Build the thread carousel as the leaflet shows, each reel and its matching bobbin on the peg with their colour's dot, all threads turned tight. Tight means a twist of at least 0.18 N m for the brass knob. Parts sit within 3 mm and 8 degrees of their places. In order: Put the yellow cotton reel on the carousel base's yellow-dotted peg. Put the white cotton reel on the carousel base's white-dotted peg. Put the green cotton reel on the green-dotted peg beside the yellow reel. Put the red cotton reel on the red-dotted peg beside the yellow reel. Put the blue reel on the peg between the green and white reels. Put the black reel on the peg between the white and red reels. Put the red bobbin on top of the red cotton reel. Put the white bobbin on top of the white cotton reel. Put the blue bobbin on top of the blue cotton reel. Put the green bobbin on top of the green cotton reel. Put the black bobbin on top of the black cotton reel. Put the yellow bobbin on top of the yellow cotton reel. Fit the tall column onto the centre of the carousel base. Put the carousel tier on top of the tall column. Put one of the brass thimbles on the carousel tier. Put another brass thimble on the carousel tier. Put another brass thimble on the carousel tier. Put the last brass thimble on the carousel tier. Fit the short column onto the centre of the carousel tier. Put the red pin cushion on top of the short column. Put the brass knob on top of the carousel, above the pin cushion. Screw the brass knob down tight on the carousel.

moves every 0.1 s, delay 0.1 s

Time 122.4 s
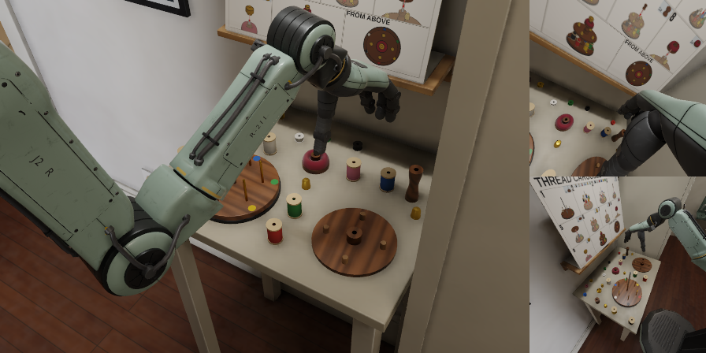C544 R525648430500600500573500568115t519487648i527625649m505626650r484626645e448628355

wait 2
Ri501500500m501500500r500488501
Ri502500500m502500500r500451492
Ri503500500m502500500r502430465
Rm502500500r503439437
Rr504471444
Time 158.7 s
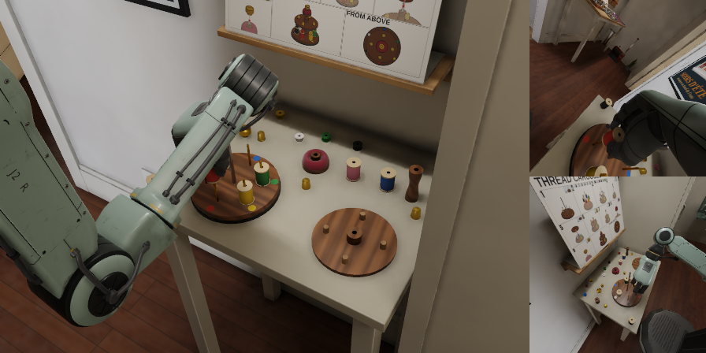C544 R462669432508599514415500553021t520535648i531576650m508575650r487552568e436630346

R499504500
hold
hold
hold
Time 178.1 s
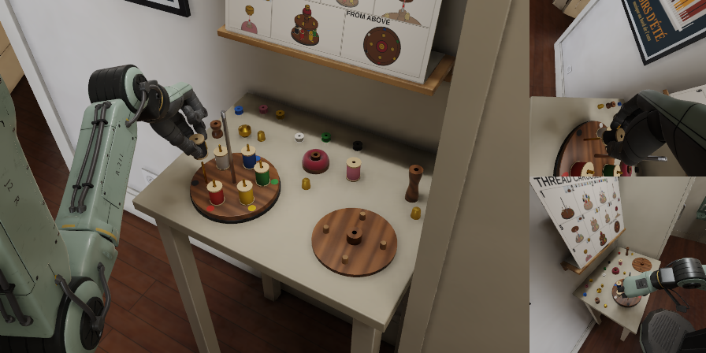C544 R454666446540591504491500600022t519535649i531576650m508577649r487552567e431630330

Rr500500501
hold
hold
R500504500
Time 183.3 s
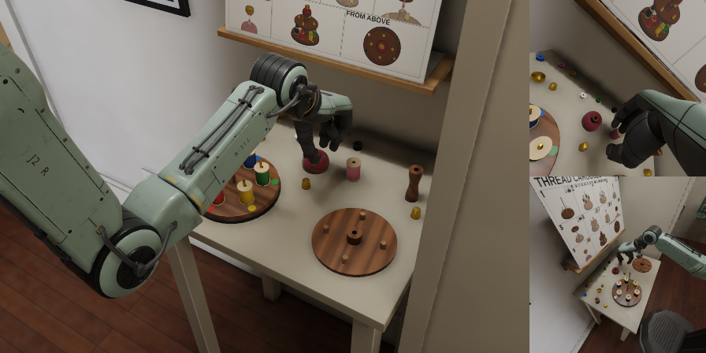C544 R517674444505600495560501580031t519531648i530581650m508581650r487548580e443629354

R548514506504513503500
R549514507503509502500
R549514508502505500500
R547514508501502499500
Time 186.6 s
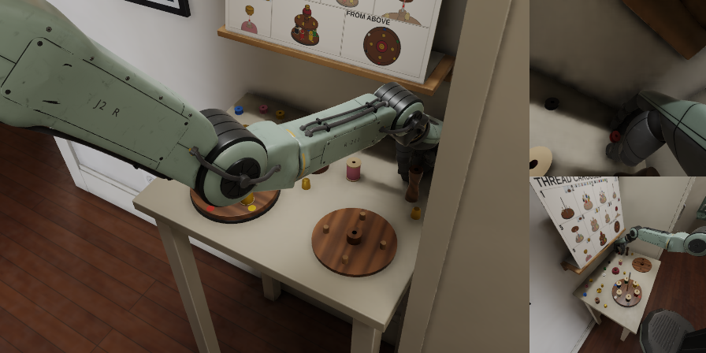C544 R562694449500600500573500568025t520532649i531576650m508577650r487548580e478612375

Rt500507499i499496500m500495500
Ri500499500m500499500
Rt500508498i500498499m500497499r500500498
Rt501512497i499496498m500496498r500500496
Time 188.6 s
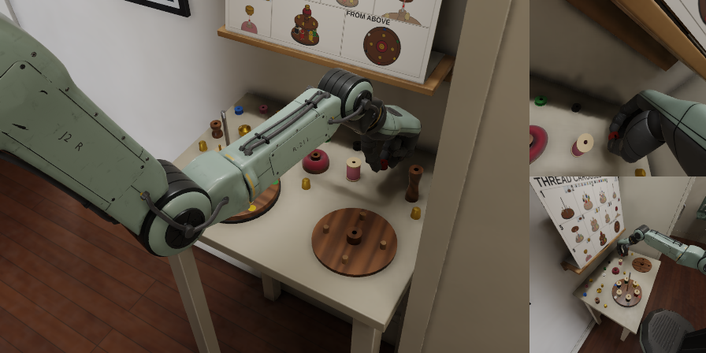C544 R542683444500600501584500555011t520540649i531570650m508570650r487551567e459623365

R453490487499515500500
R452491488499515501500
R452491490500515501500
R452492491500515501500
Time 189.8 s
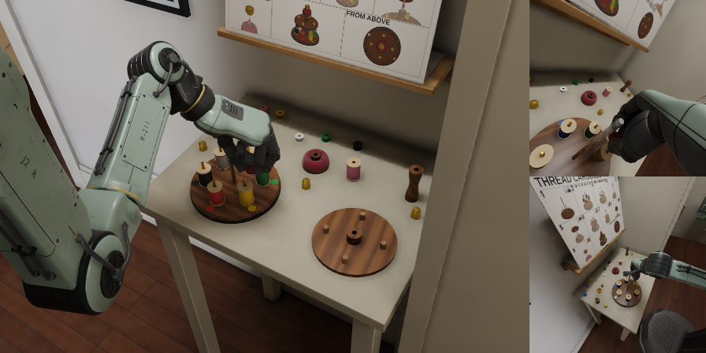C544 R478671434501600501600499496011t520540649i531570650m508570650r487551567e433630348

R463497495
R474500497
R484504499t501510497m499494497
R492505500
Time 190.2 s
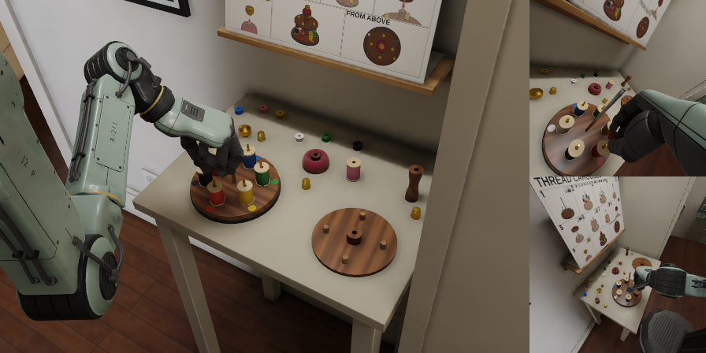C544 R464669433501600500600499496011t520540649i531570650m508570650r487551567e432630345

R497505500
hold
R500501500
hold
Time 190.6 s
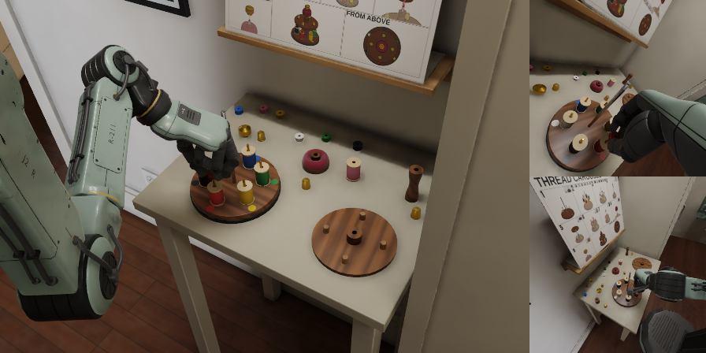C544 R462671433500600500600500496011t520540649i531570650m507570649r487551567e432630345

hold
R500503501
R500507501
R500507500
R500505500
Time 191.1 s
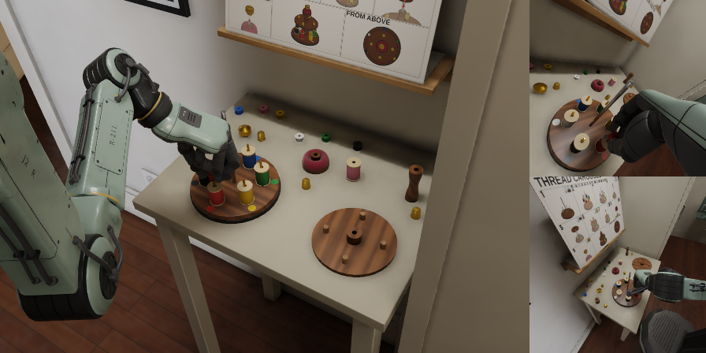C544 R462673433500600500600500496011t520540649i531570650m507569649r487551567e432630345

R500505500
R500505500t500510498i499495499
hold
hold
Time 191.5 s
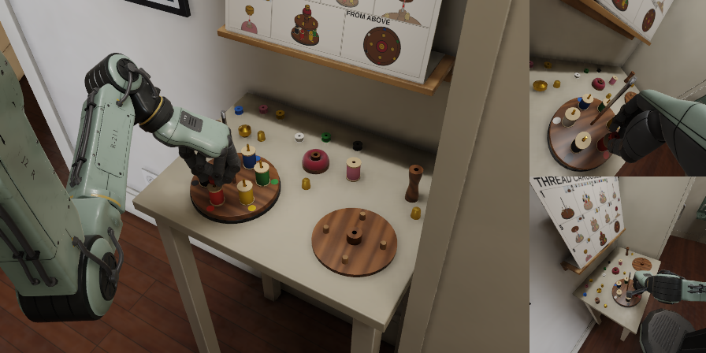C544 R462675433500600500600500496011t520540649i531570650m507569649r487551567e432630345

hold
hold
R500504500
R499508500
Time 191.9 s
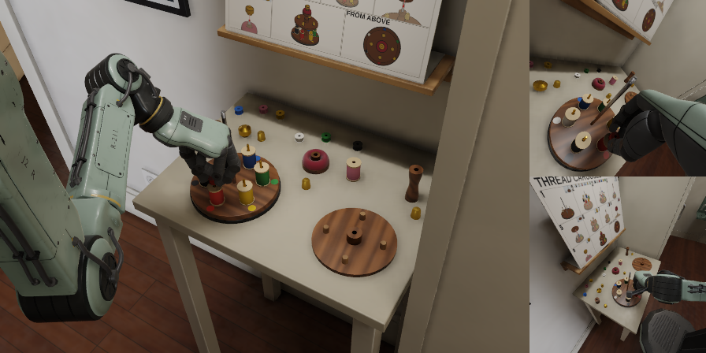C544 R462675433500600500600500496011t520540649i531570650m507569649r487551567e432630345

R499507499
R500504499t500508498i499496499m500496499
R500503500t500503499i500499499m500499499
R500502500t500499500i500501500m500501500
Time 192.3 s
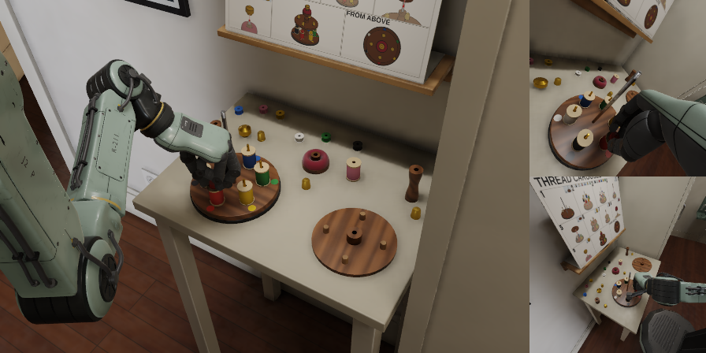C544 R462678433500600500600500496011t520540649i531570650m507570650r487551567e432630344

hold
Rt500499500i500501500m500501500
Rt500499500i500501500m500501500
Rt500497500i500503500m500503500
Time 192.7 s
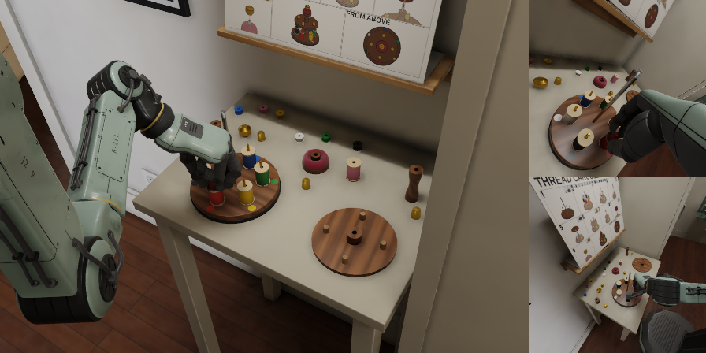C544 R462678433500600500600500496015t519538649i531572650m507571649r487551567e432630344

Rt500494500i500507500m500507500r500499503
Rt500496500i500506500m500506500r500497507
Rt500498499r500497508
Rt500502499i500499500m501500500r500498508
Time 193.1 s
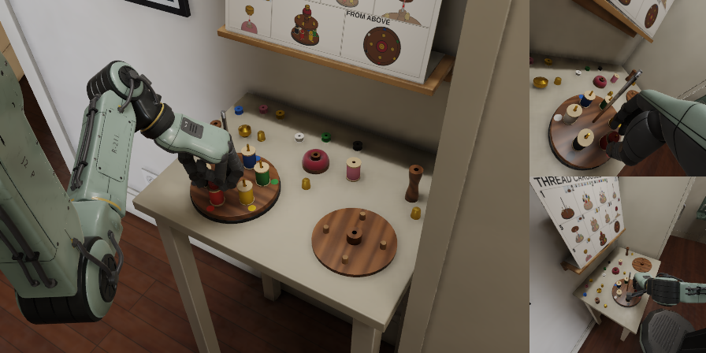C544 R462679433500600500600500496026t519533649i531578650m507578649r487549572e432630344

R501494500t500498500i500502500m501503501r500500506
R501485500500498500500i500503500m500503500
R508480502500495500500m500503500
R518481503499492500500t500499500
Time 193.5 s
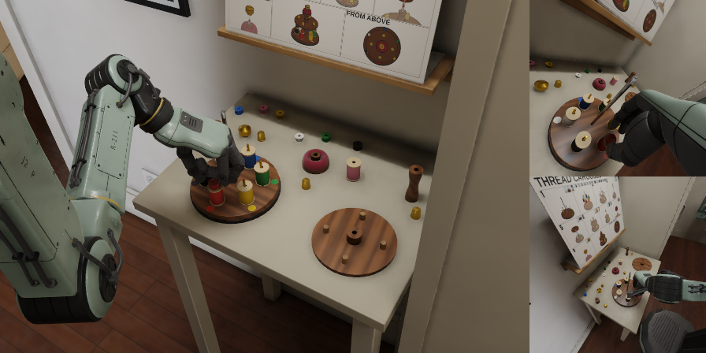C544 R463674433500600500600500499029t519532649i531580650m508580650r487548579e432630344

R530486506499488500500
R541492510499485499500
R545498515500484499500
R543502519500483499500
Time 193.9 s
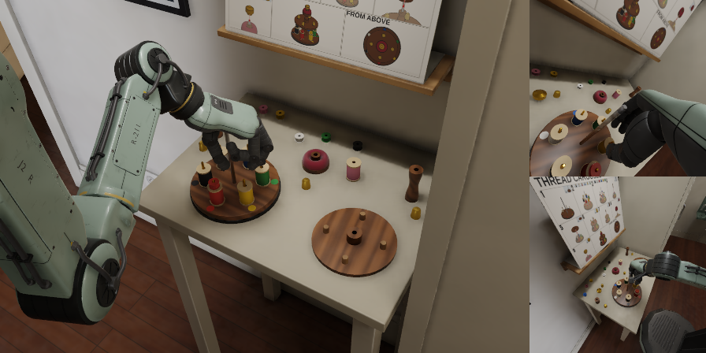C544 R478669436500600498598501518030t519531649i531581650m508581650r487549579e432630345

R534505527500484499500
R523507536500485499500
R515509543500484498500
R510513547500483498500
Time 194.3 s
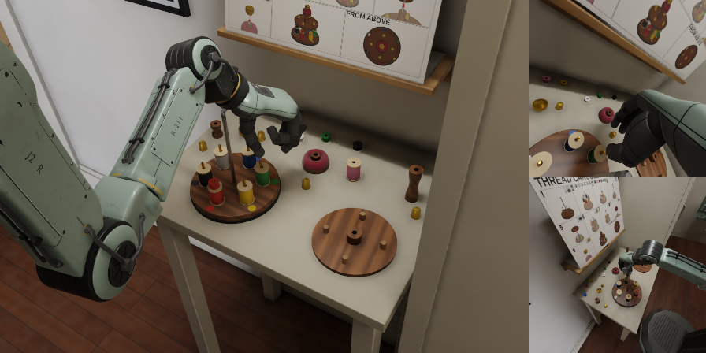C544 R491672449500600497591501542031t519531649i531581650m508581650r487549579e436629353

R511517548500482499500
R514519547501482499500
R516521543501483499500
R516521539501484499500
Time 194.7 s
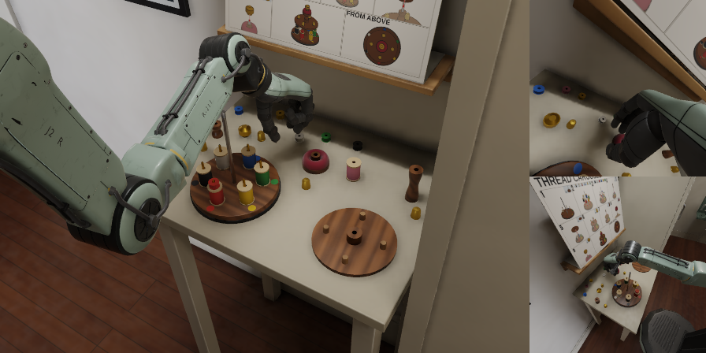C544 R498679469502600495576501565031t519531649i531581650m508581650r487549579e443626368

R513519531501487499500
R509516521501492499500
R505510511502496500500
R501504504502498500500
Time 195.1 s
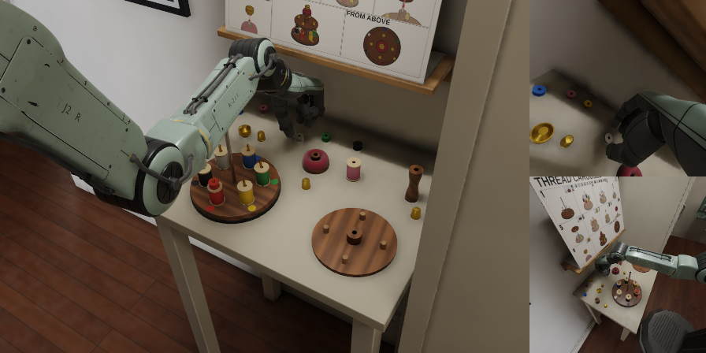C544 R504687481504600495565501576031t519531649i531581650m508581650r487549579e449621379

hold
hold
R499507500
R499513500
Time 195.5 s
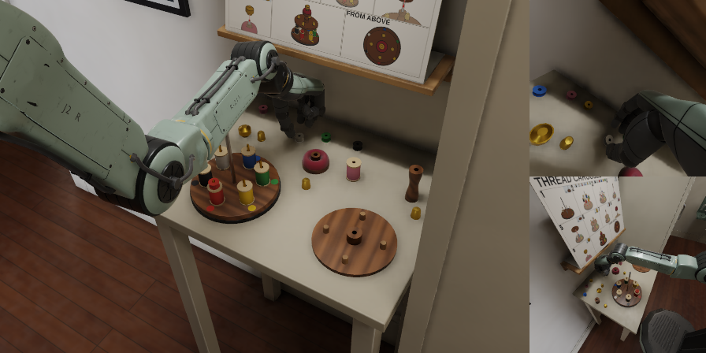C544 R504688481504600497564500577031t519531649i531581650m508581650r487549579e450621379

R500513500
R500510500t500503500i500498500m500499500
R500507499t500506500i500494500m500495500
R499504499t500509500i500491500m500492500
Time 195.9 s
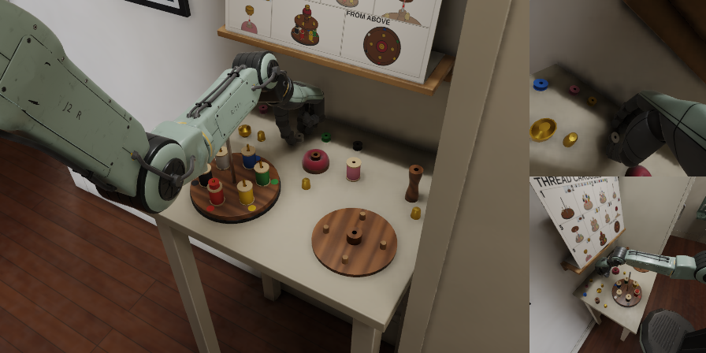C544 R504693481504600497564500577029t519533649i531580650m508580650r487549579e450620380

Rt500505500i500494500m500489500
Rt500505500i500494500m500495500
R500501500t500501500i500499500m500500499
Rt501506498i499498499m500500499r500500499
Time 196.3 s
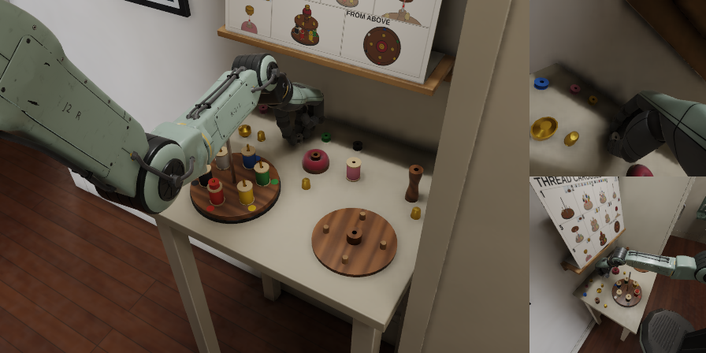C544 R504694481504600497564500577015t519538649i531572650m508573650r487549579e450620380

Rt501509497i499497498m500497498r500500496
Rt501510496i499496498m500495498
Rt500506498i500497499r500500496
Rt500505499m499496499r500500497
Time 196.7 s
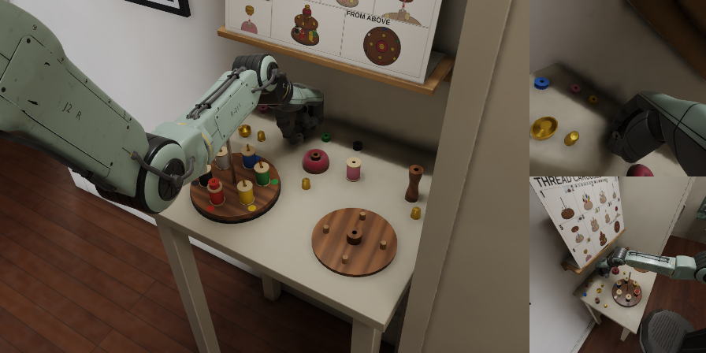C544 R504694481504600497564500577012t520541648i530571649m508574650r487549576e450620380

Ri500498500r500500497
Rr500500497
R500499500r500501497
R500492499
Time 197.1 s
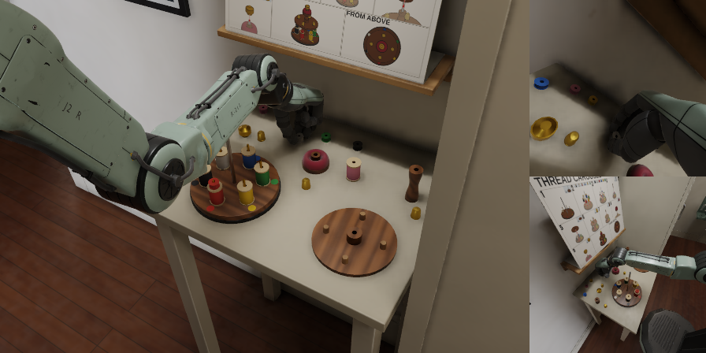C544 R504694481504600497564500577012t520541648i531571650m508574650r487549572e450620380

R497485498m500495498r500501497
R489482494499501500500
R480481489
R469481483499502499500t500508498i499497499r500502499
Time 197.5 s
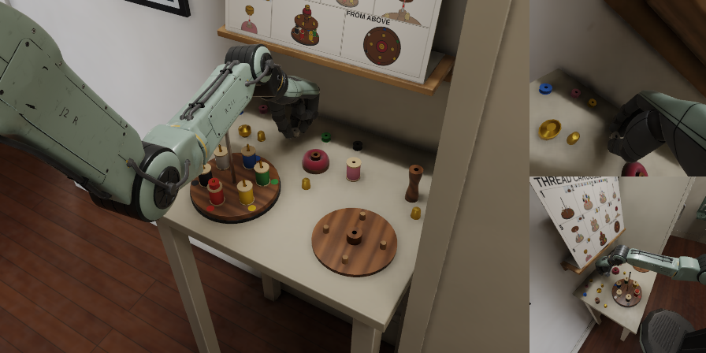C544 R500688479504600496564500577012t520540648i531570650m508573650r487550569e448622378

R462481480499504498500t500509498m500495498
R459480478498504498500m500494498
R459478478498504499500r499500499
R460477478498504499500
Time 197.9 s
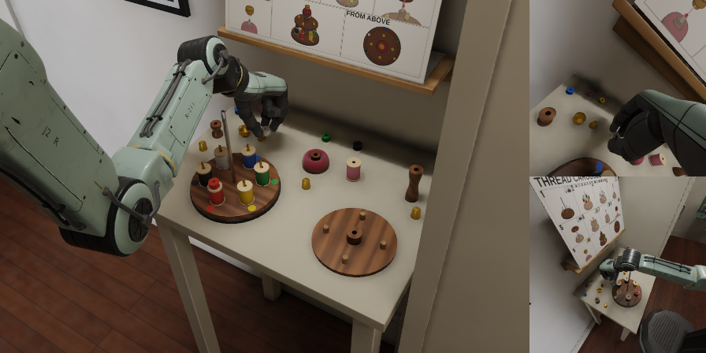C544 R484678471507600495568499573012t520541649i530570649m508573650r487552568e440626367

R462478477497504499500t499509497
R465483478497504499500
R470489482498503500500
R479497487498502500500
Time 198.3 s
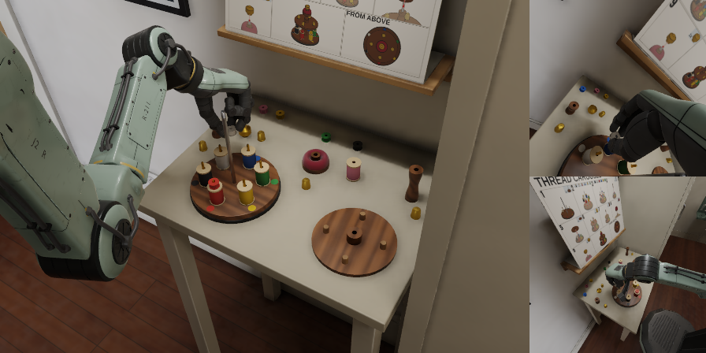C544 R467670461509599493573499569012t519541648i530570649m508573650r486551567e434629358

R488503493
R495506497
R498505499t500507498
Rt499505499i500499500m500495498
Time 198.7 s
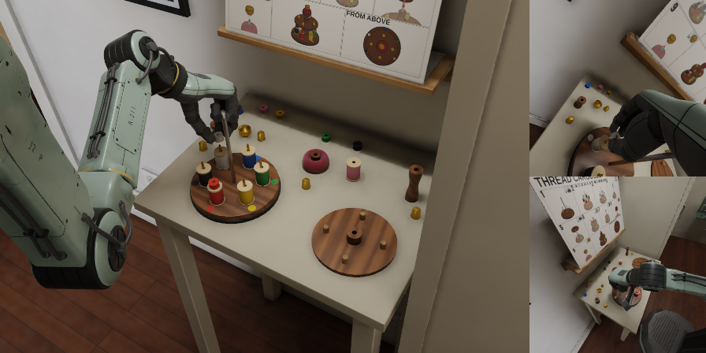C544 R463671458509599491574500568012t519541648i530570649m508573650r486551567e433629355

hold
Rr500500501
hold
R501501501
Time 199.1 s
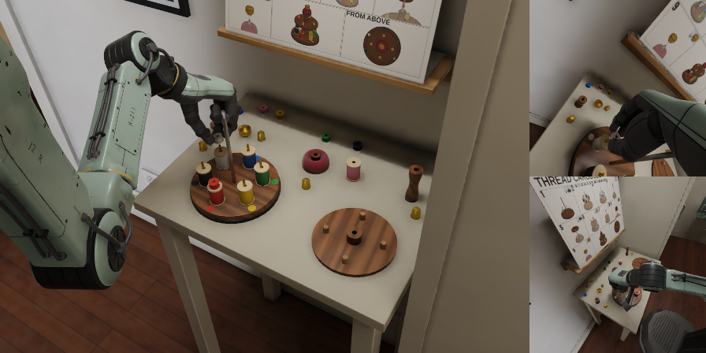C544 R462671458508599491573500568012t519540649i530570650m508573650r486551568e433629355

R501504501
R500507500
R500507500
R500505500
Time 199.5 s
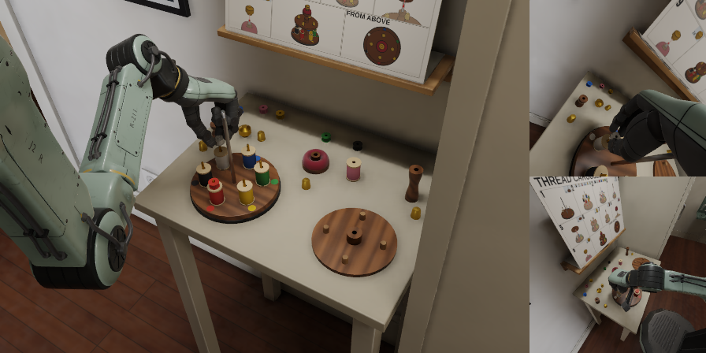C544 R463673459508599491573500568012t519540649i530570650m508573650r486551568e433629355

R500504500
R500504500
R500503500
hold
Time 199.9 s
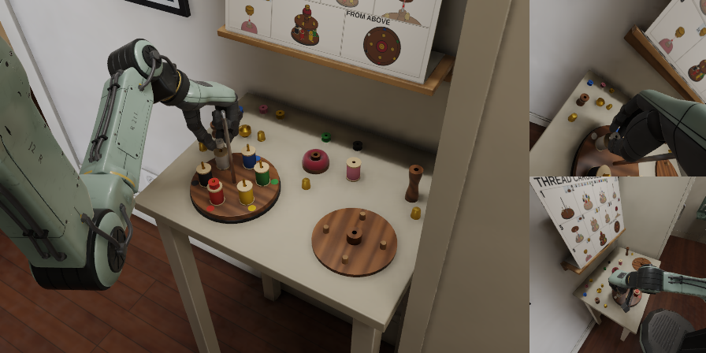C544 R463675459508599491573500568012t519540649i530570650m508573650r486551568e433629355

hold
hold
R500504500
R500507499
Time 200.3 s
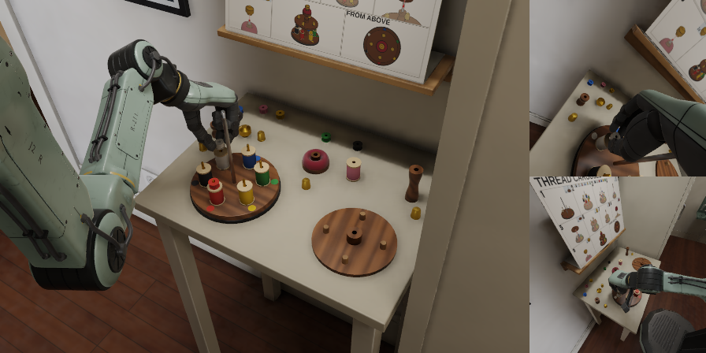C544 R463676459508599491573500568012t519540649i530570650m508573650r486551568e433629355

R500507499
R500505500t500505499m500496499
R500503500t500502500m500499500
Rt500499500i500501500m500501500
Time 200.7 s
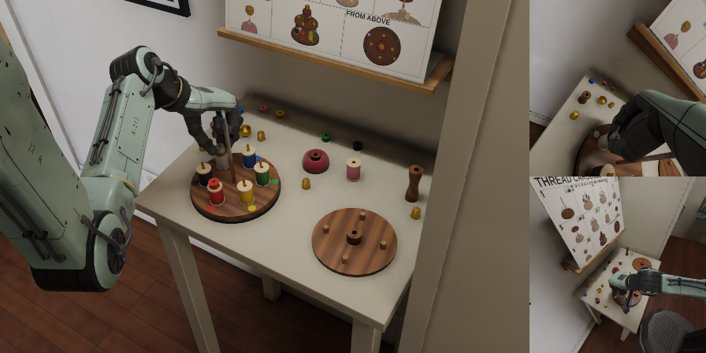C544 R463678458508599491573500568013t519540649i530570650m508573650r486551568e433629354

R501501500
Rt500499500i500502500
Rt500499500i500502500m500501500
Rt500497500i500503500m500504500
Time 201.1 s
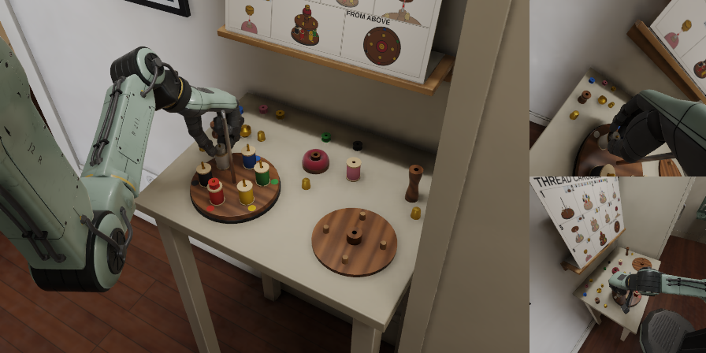C544 R463679459508599491573500568016t519538649i530571650m508575650r486551568e433629354

Rt500494499i500506500m500505499r500499503
Rt501496500m500503500r501498507
Rt501500500i500502500m500499500r501497508
R499494500t501499500i500503500m500501500r501498507
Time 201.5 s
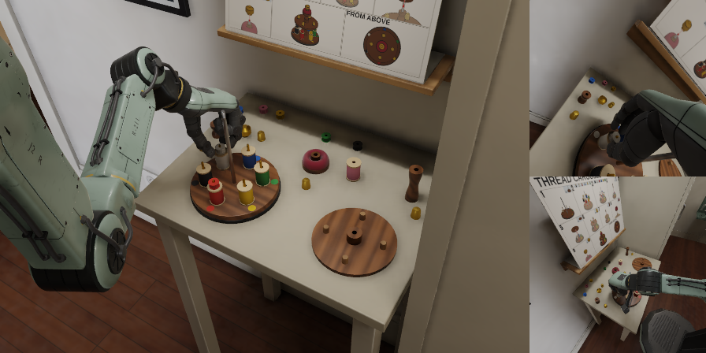C544 R463679459508599491573500568025t519534649i530577650m508579650r486550573e433629354

R499486500t500497500i500504500m500503500r500499505
R499487507
R499493516
R500502526
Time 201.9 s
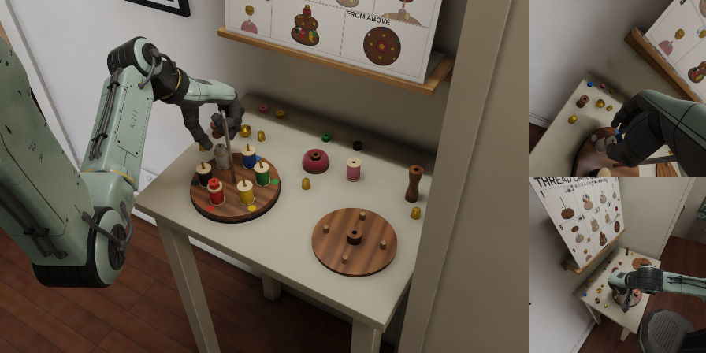C544 R462674461508599491573500568030t519531649i530581650m508581650r487548579e433629356

R501510536501500501500r500500501
R504512544502500502500
R507510548504500504500
R508509549505500505500
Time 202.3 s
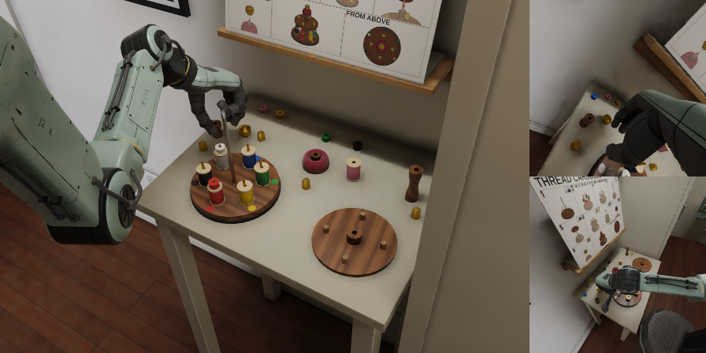C544 R464678478506600492574501568031t519531649i530581650m508582650r487548580e434626370

R508511549506500504500
R506512545505500503500
R504513539503500502500
R503512533
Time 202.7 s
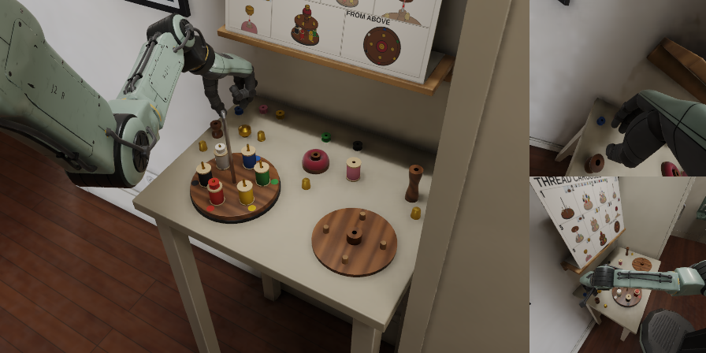C544 R467683498500600498573501568031t519531649i530581650m508582650r487548580e437618388

R503511528502500500500
R502509520
R501504510
hold
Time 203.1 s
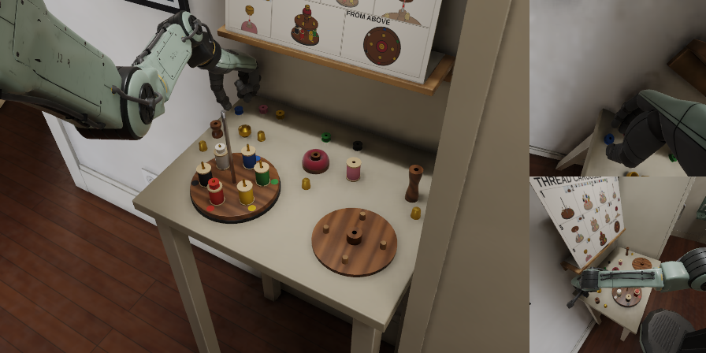C544 R468688509500600499573501568031t519531649i530581650m508582650r487548580e439609403

R500500499
hold
hold
R501507500
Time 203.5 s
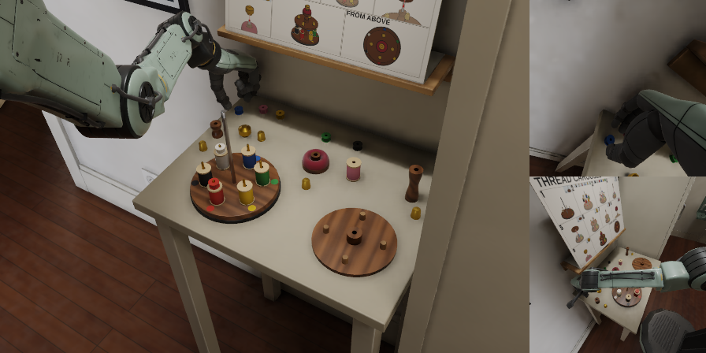C544 R468688509500600500573500568031t519531649i530581650m508582650r487548580e439609403

R501513499
R501513499
R500509500t500502500i500499500m500498500
R500506500t500506500i500496500m500495500
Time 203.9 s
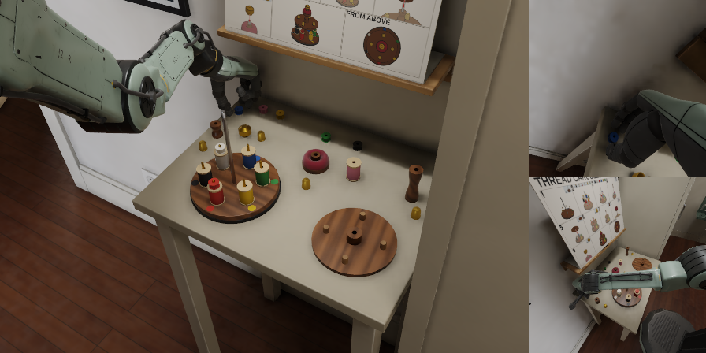C544 R469693509500600500573500568031t519531649i530581650m508582650r487548580e440607404

R500504500t500509500i500493500m500491500
Rt500511500i500490500m500489500
Rt501505500i500496500m500495500
Rt501505500i500496500m500496500
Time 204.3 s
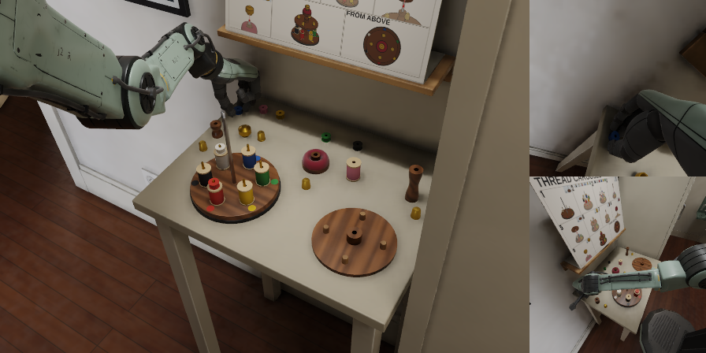C544 R469694509500600500573500568014t519539649i531573650m508572650r487548580e440606405

Rt501503499i500499500m500498499
Rt501507498i500497499m500496498r500500498
Rt501511497i499496499m500495498r500500496
Rt501512497m500495498
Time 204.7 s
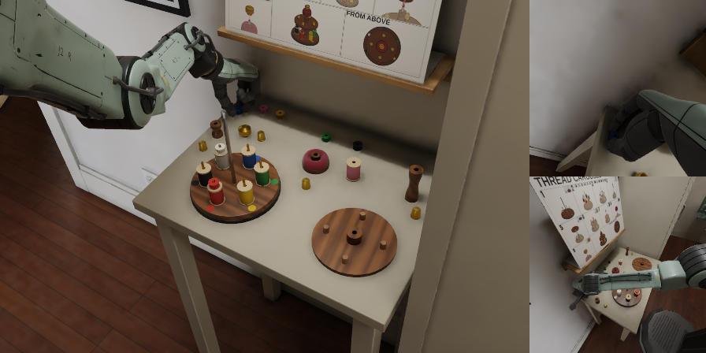C544 R469694509500600500573500568012t519540649i531572650m508571650r487548579e440607405

Ri499495499m500495498r500500496
Rm500494498r500500497
Rr500500497
R500500499r500501497
